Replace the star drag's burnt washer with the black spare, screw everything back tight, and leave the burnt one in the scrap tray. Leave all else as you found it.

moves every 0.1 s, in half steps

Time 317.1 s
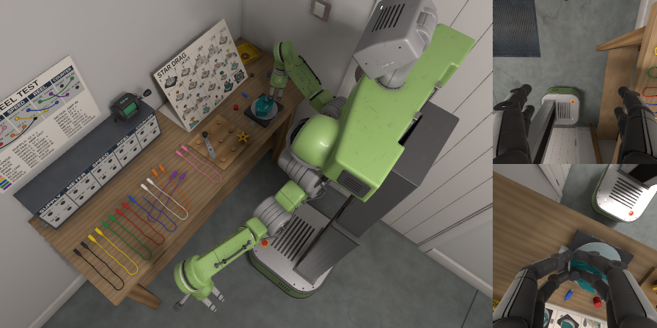C562 R549803500499600500479500402005t518488645i518510644m482515646r482484646e599758444 L479786290500600501422500562126t518574647i518426647m482426647r482574647e534749338

R504498505500464500500t500488503i500514504m500506501r500495501
R502500512500422500500t500495501m500505500r500495500
R500500517500392500500m500502500r500498500
R495498517500382500500
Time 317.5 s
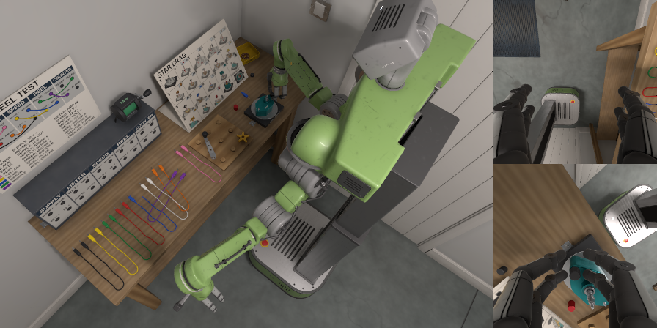C562 R548804502500600499537499407024t518480646i518520647m482520646r482480647e598756445 L479786290500600501422500562126t518574647i518426647m482426647r482574647e534749338

R493498515502382499500i500499500
R492498512503382501500t500501500
R488500509501382502500
R486498507501380502500
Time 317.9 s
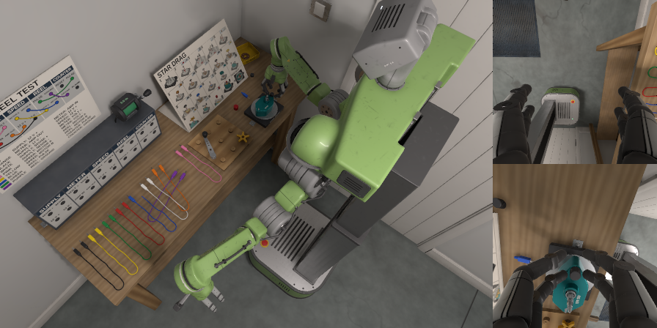C562 R546804505500600499595500468023t518481646i518520647m482520646r482480647e596752447 L479786290500600501422500562126t518574647i518426647m482426647r482574647e534749338

R484498504501380502500t500505500i500494500m500495500r500505500
R485498499501382502500
R489500498501404502500t500505500i500494500m500495500r500505500
R495498498500444500500t500505500i500495500m500495500r500505500
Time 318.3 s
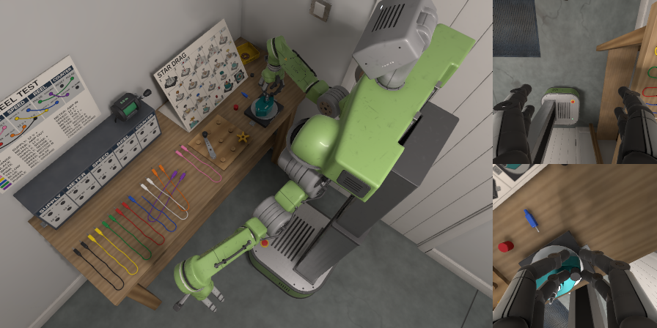C562 R542804505500600499591501541012t518486646i518514647m482516647r482484647e594749448 L479786290500600501422500562126t518574647i518426647m482426647r482574647e534749338

R499498498t500501500i500496499m500496499r500503499
R504500499501502502500t500505497i500490495m500489495r500511495
R509500501501534502500t500510495i500483491m500481491r500519491
R514498503500578500500t500514493i500480489m500476488r500524488
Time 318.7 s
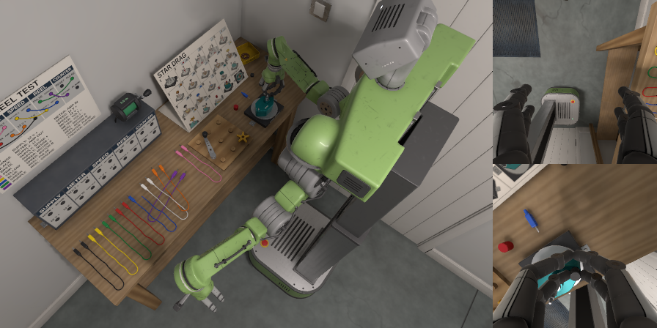C562 R543804505499600500596501529000t518492644i518504642m482514646r482486646e594749448 L479786290500600501422500562126t518574647i518426647m482426647r482574647e534749338

R518498502500608500500t500510495i500486492
R521498499500618500500t500503499i500495498m500485494r500515494
R519498493500620500500t500496502i500506503m500496499r500504499
R518498491499620498500t500495502i500507503m500497499r500503499
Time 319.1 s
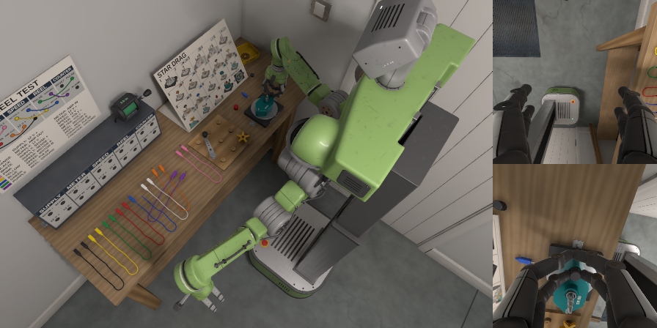C562 R547804505499600500585501447000t518490645i518506644m482515646r482485646e596753447 L479786290500600501422500562126t518574647i518426647m482426647r482574647e534749338

R517498487497618499500t500496501
R513500484498618501500t500504498i500495497m500487495r500513495
R509500484500618500500t500511494i500484492m500479490r500522490
R504500482497620499500t500513494i500481491m500477489r500525488
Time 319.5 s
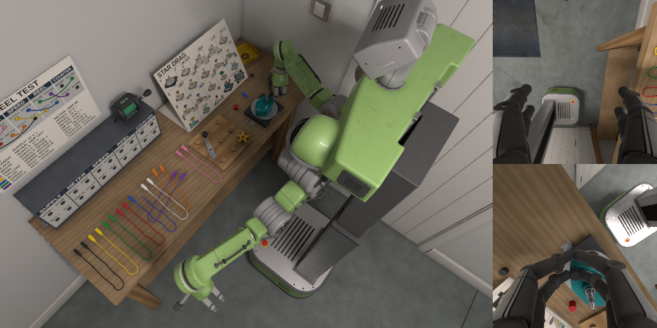C562 R549804501499600500515500401000t518492643i518504642m482514646r482486646e598757444 L479786290500600501422500562126t518574647i518426647m482426647r482574647e534749338

R503498484497596499500t500508496i500488494m500479490r500521490
R503498490498556501500t500499500i500500499m500490496r500511495
R502498495500522500500t500490502i500513503m500501499r500499499
R502498499500506500500t500487503i500518504m500506501r500495500
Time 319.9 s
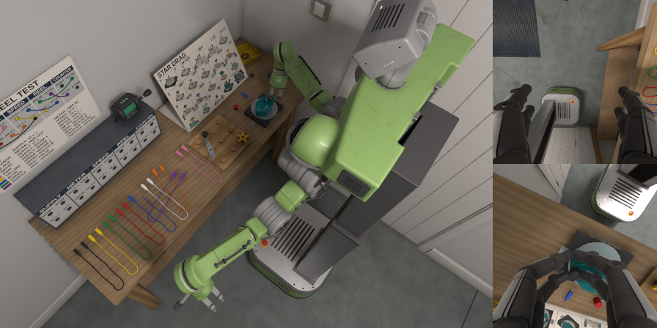C562 R549804500500600500478500402005t518487644i518509643m482515646r482484646e599759444 L479786290500600501422500562126t518574647i518426647m482426647r482574647e534749338

Rt500490503m500506501r500495501
Ri500508502m500505501r500495500
Rm500502500r500498500
R502500499500496500500
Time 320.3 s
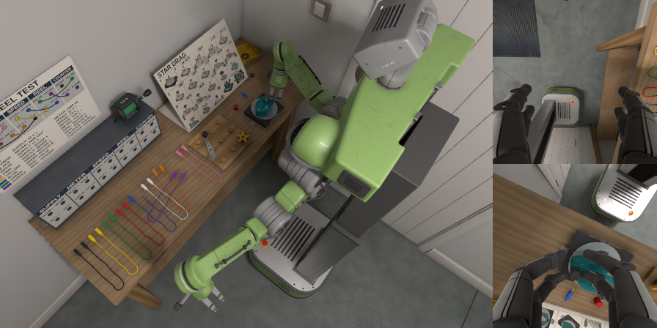C562 R549803500500600500478500402024t518480647i518520646m482519646r482480646e598759444 L479786290500600501422500562126t518574647i518426647m482426647r482574647e534749338

R502500499500492500500m500501500r500501500
R501500504500464500500t500501499i500499500
R502500512500422500500t500501500
R502500516500392500500
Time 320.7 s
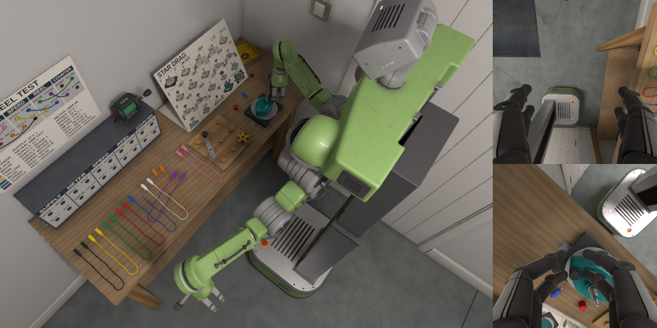C562 R549804501500600499506499400023t518480646i518520646m482520646r482480646e598757444 L479786290500600501422500562126t518574647i518426647m482426647r482574647e534749338

R498498518501384502500
R493498515501382502500
R490498512503382501500
R487498511503380501500
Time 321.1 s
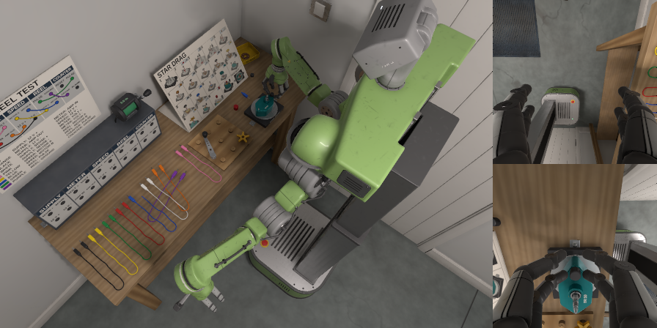C562 R547804504500600500586500448023t518480647i518519646m482520646r482481646e596754447 L479786290500600501422500562126t518574647i518426647m482426647r482574647e534749338

R486498507501382502500
R484498502501382502500t500505500i500496500m500496500r500504500
R484498497501380502500
R489500498502404499500t500506500i500496500m500496500r500504500
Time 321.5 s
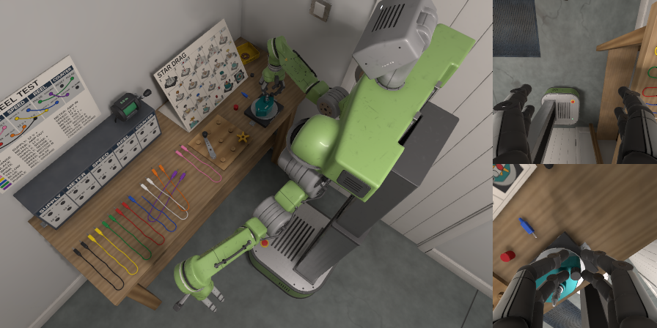C562 R543803505500600499595500531015t518485647i518516646m482517646r482484646e594750448 L479786290500600501422500562126t518574647i518426647m482426647r482574647e534749338

R495498498500446500500t500505500i500496500m500495500r500504500
Ri500496500m500501500r500504500
R504498499501502502500t500501500i500498500m500499500r500502500
R507500502501534502500t500504498i500495498m500493497r500506497
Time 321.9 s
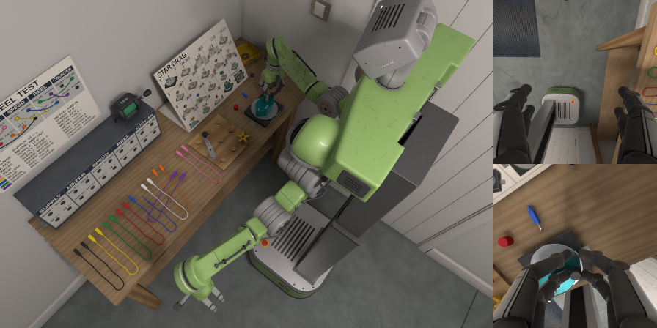C562 R542803505500600500590500543008t518489647i518513646m482517647r482485647e594749448 L479786290500600501422500562126t518574647i518426647m482426647r482574647e534749338

R514500503500578500500t500509495i500488494m500484493r500514493
R520500503500608500500t500515492i500480490m500476489r500522489
R521498499500618500500i500482491m500476489r500523489
R519498495500618500500t500507497i500489495m500480492r500519492
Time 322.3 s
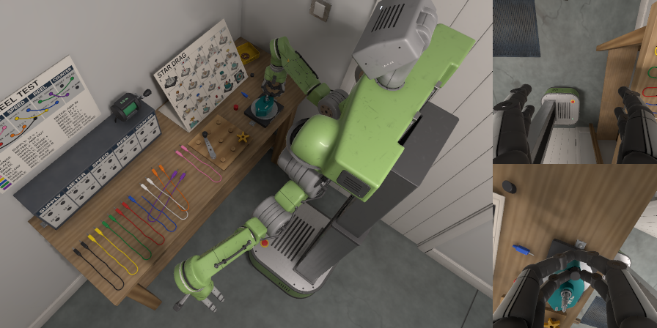C562 R546804505499600500594501466000t518495643i518505643m482514646r482486646e596752447 L479786290500600501421500562126t518574647i518426647m482426647r482574647e534749338

R518498491500618500500t500499500i500499500m500491497r500509497
R517498489497618499500t500495502i500506502m500497499r500503499
R514498486497620499500i500506502
R509500484498620501500
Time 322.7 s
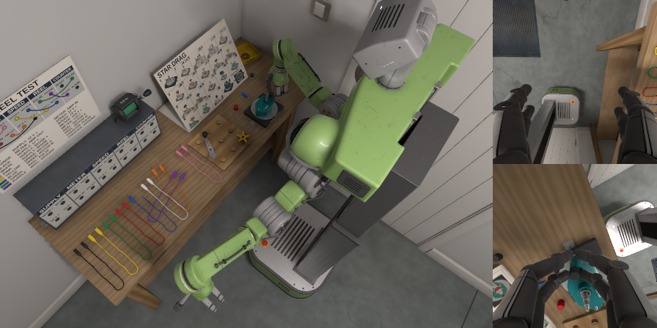C562 R548803503500600500545500411002t518491645i518509644m482515646r482485646e598756445 L479786290500600501421500562126t518574647i518426647m482426647r482574647e534749338

R506500481500618500500t500505498i500494498m500488495r500513495
R503500484499596498500t500505498i500494498m500489496r500512496
R501500491497556499500t500498500i500501500m500495498r500505498
R501498497498520501500t500490502i500510502m500503500r500498500
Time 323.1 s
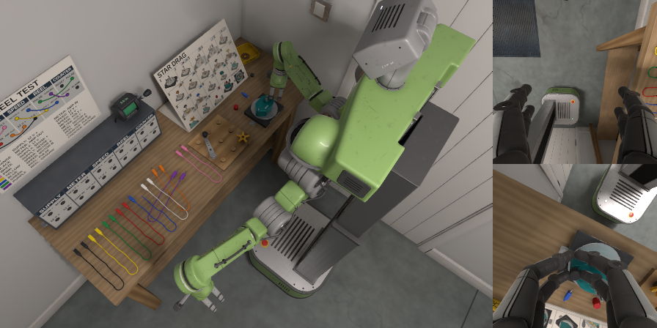C562 R549804500500600500481500402000t518493644i518507644m482514646r482485646e598759444 L479786290500600501422500562126t518574647i518426647m482426647r482574647e534749338

R502498499500498500500t500488503i500512503m500505501r500495501
R504500505500464500500t500491502m500505501
R502500512500422500500
R500500517501392502500m500501500r500499500
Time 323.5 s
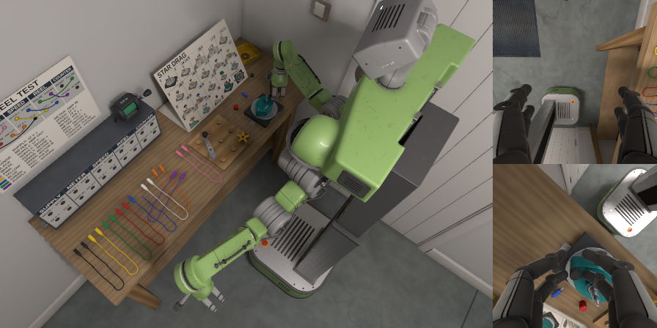C562 R549804502500600500516500401022t518481647i518519647m482520647r482481647e598758445 L479786290500600501422500562126t518574647i518426647m482426647r482574647e534749338

R497498516501382502500
R495498515500382500500
R490498512502382499500
R486500509501380502500
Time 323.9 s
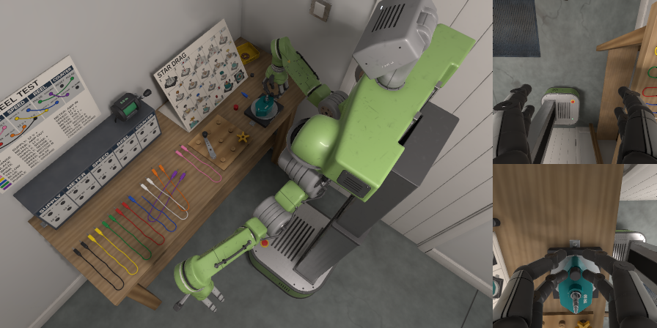C562 R547804505500600500586500448023t518480647i518519647m482519647r482481647e596754447 L479786290500600501422500562126t518574647i518426647m482426647r482574647e534749338

R486498507501380502500
R486498503501382502500t500506500i500495500m500495500r500506500
R485500499503382501500
R488500496501404502500t500506500i500495500m500495500
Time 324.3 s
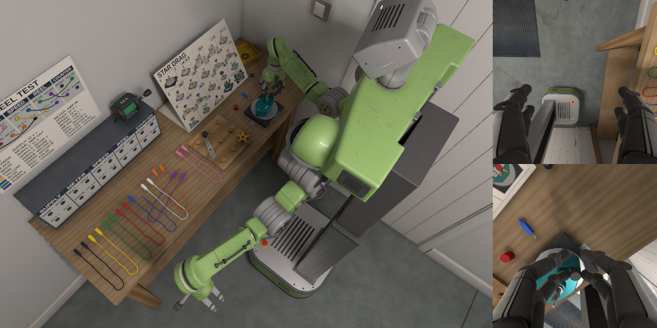C562 R543804505500600500595500531014t518485647i518515647m482517647r482485647e594751448 L479786290500600501422500562126t518574647i518426647m482426647r482574647e534749338

R494498496500444500500t500504500i500495500m500499500r500502500
Rt500504498i500494498m500493497r500507497
R503500501501502502500t500509495i500487494m500485493r500515493
R507500502501536502500t500513493i500481490m500477489r500523489
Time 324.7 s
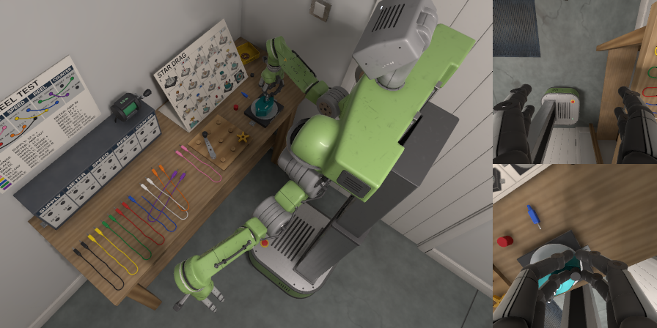C562 R543804505500600500591501541000t518493644i518506643m482515646r482486646e594750448 L479786290500600501422500562126t518574647i518426647m482426647r482574647e534749338

R514498503500578500500t500512494i500483491m500476489r500524488
R518498502500608500500t500507497i500490495m500480491r500520491
R521498499500618500500t500499500i500501500m500490496r500510496
R519498495500620500500t500494502i500507502m500496499r500504499
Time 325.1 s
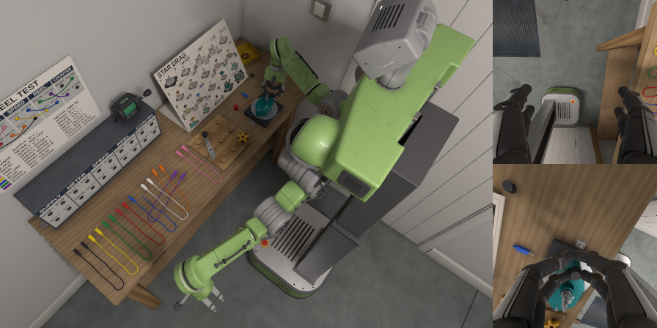C562 R546804505499600500594501467000t518493644i518506643m482515646r482486646e596753447 L479786290500600501422500562126t518574647i518426647m482426647r482574647e534749338

R519498493498620501500
R517498487497618499500t500499500i500501500m500492497r500509497
R513498484497618499500t500508497i500489496m500483493r500518492
R509500484499620498500t500514494i500482491m500476489r500525488
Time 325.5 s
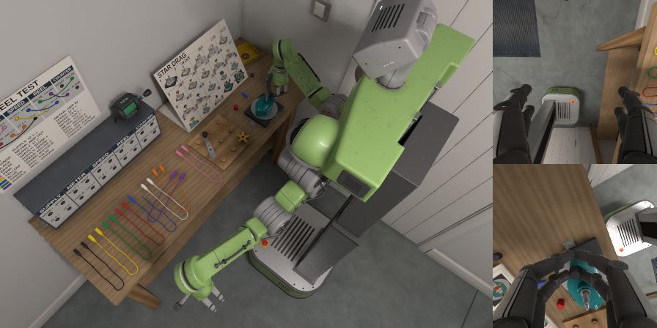C562 R548803502499600500535500407000t518493644i518506643m482514646r482486647e597757445 L479786290500600501421500562126t518574647i518426647m482426647r482574647e534749338

R506500483499620498500i500484492m500477489
R505500485500596500500t500507496i500490494m500480490r500522489
R505500492498556501500t500498500i500500499m500490496r500511495
Rt500489502i500512503m500502500r500499499
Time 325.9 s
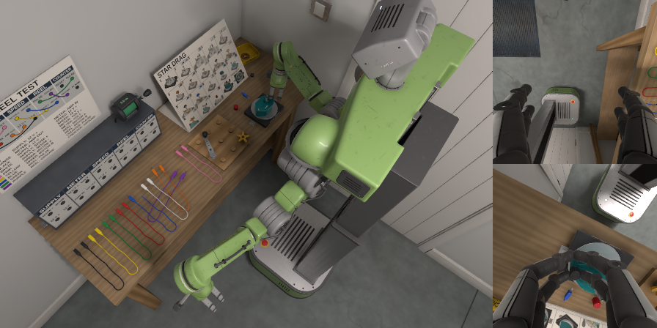C562 R549804500499600500479500402000t518492643i518506642m482514646r482486646e599759444 L479786290500600501422500562126t518574647i518426647m482426647r482574647e534749338

R504500499500498500500t500486503i500516505m500506501r500495500
R501500504500472500500m500506501r500494500
R502498510500440500500
R500498513500418500500t500503500i500497500m500496500r500499500
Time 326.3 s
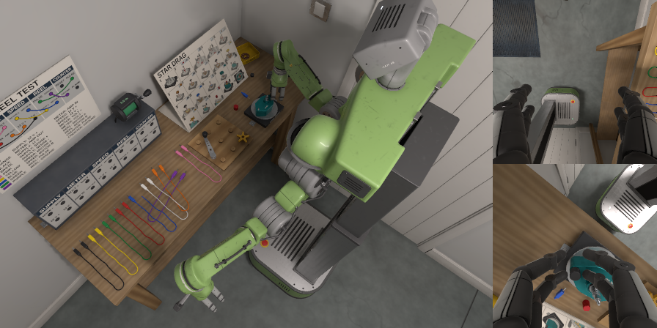C562 R549803501500600500508500400024t518480646i518520647m482520647r482480646e598759444 L479786290500600501422500562126t518574647i518426647m482426647r482574647e534749338

R500500513500412500500t500507500i500495500m500495500r500499500
R500500511500428500500t500506500m500495500
R500498506501456502500t500504500i500495500m500495500
Rt500499500i500499499m500499499r500501500
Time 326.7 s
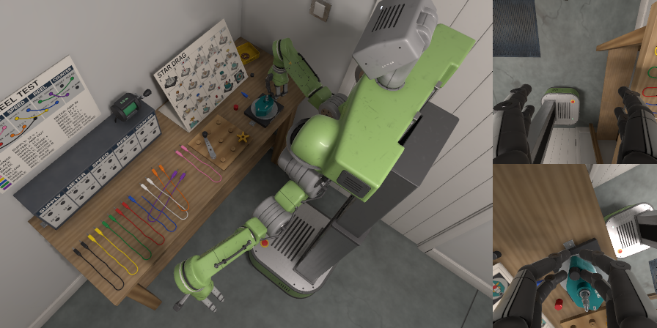C562 R548804503499600499549500413012t518486646i518514647m482515647r482480646e597756446 L479786290500600501422500562126t518574647i518426647m482426647r482574647e534749338

R503498501502502499500t500503499i500493497m500493497r500507498
R503498497500530500500t500509496i500486493m500485493r500516494
R505498492500564500500t500515493i500479490m500477489r500523490
R506496487500588500500i500483491m500477489
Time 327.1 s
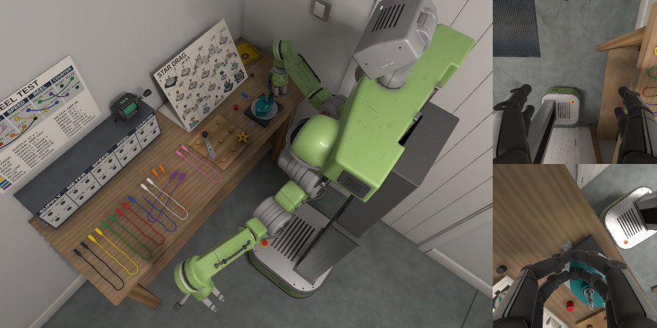C562 R549804502500600500521500402000t518493643i518504642m482513646r482485645e598757445 L479786290500600501422500562126t518574647i518426647m482426647r482574647e534749338

R503496486500596500500t500506497i500491496m500481491r500516493
R502498489500576500500t500498500i500502501m500491496r500506498
R500498496500538500500t500494502i500508503m500497499r500499500
hold
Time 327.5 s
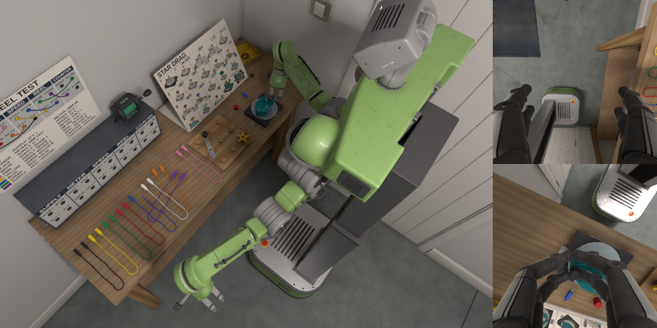C562 R549803500500600500478500402002t518489644i518508643m482514646r482484645e598759444 L479786290500600501422500562126t518574647i518426647m482426647r482574647e534749338

Rt500499501i500502501m500492498r500504499
Rt500508497i500490496m500483493r500514495
Rt500513494i500482491m500476489r500521491
hold
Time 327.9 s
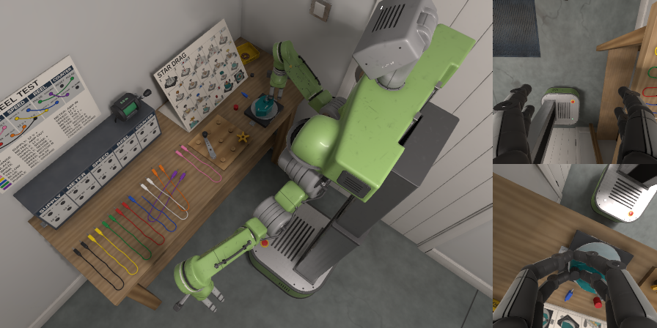C562 R549803500500600500478500402000t518493643i518504642m482513646r482485645e598759444 L479786290500600501422500562126t518574647i518426647m482426647r482574647e534749338

Ri500489494m500478489
Rt500502499i500496498m500484493r500513495
Rt500492502i500509503m500497498r500503500
Rt500485504i500518505m500506501r500495502
Rm500508501r500494502
Rt500492502m500508501r500493502
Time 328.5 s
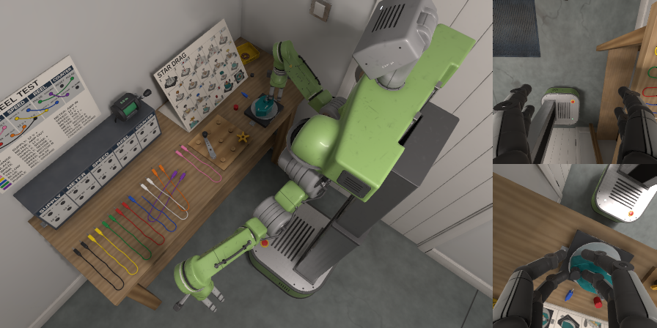C562 R549803500500600500478500402024t518479647i518519646m482519647r482481647e598759444 L479786290500600501422500562126t518574647i518426647m482426647r482574647e534749338

Rm500504500r500496500
Rr500499500
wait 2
Rt500501500i500499500
R502496499m500502501
R502482499
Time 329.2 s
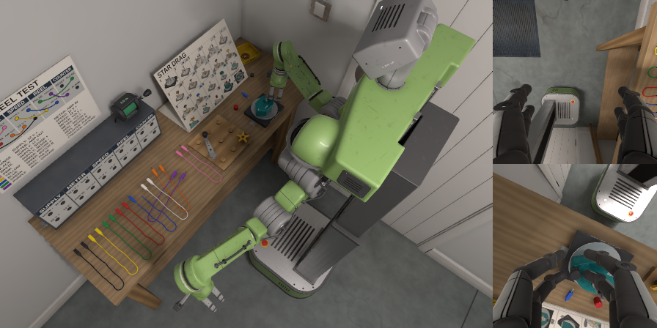C562 R549803500500600500478500402026t518479647i518521647m482521646r482479647e598759444 L479786290500600501422500562126t518574647i518426647m482426647r482574647e534749338

R502466499
R502448499m500500499
R501438502500504500500m500499500
R492442524500524500500
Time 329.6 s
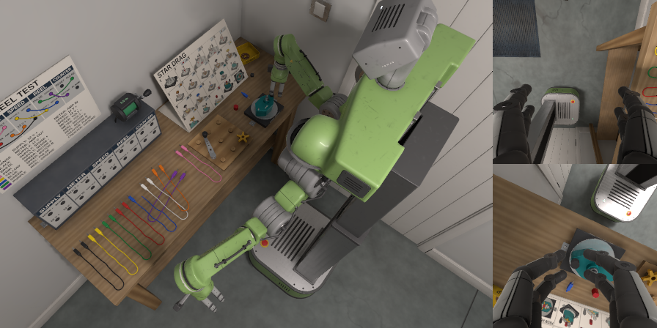C562 R549793500500600500477500403025t518479647i518521647m482521647r482479647e597755445 L479786290500600501422500562126t518574647i518426647m482426647r482574647e534749338

R481454547498550501500
R471478566498574501500
R468502574500590500500
R469516571500598500500
